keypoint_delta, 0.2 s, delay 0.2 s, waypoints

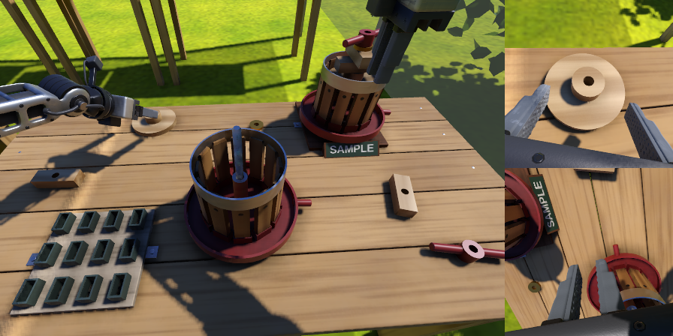R 194 179 351, 1 100 -1, 6 -1 -100, 18. L -309 390 538, 18 68 71, 97 0 -24, 84. Base. Head -3 49. Camera 467, 0 76 65, 100 0 0

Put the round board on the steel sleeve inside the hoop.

R500500499 L508511507494499507493498500 B500500500 E499500
